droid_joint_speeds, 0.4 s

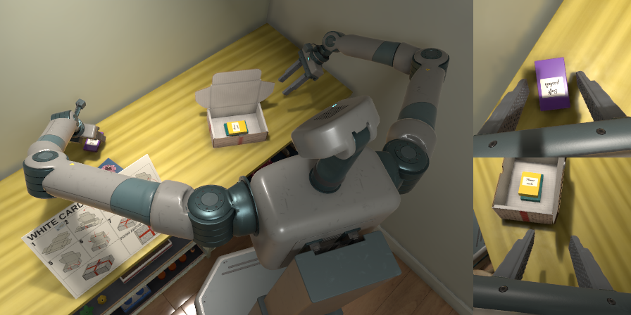R joints 83 48 -105 83 122 -51 -66, 667 -236 163, 4 57 -82, 99 -11 -3, 56. L joints 74 57 -109 67 105 -35 -22, 693 526 39, 35 -17 -92, -42 -91 0, 77. Torso joints 849. Base. Camera -229 350 1367, 45 -22 -86, -30 -95 8

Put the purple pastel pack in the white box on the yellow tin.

[0.00, 0.00, 0.00, 0.00, 0.00, 0.00, 0.00, 0.56, -0.06, -0.04, 0.01, -0.07, 0.05, 0.05, -0.06, 0.50, 0.000, 0.000, 0.000, 0.000]
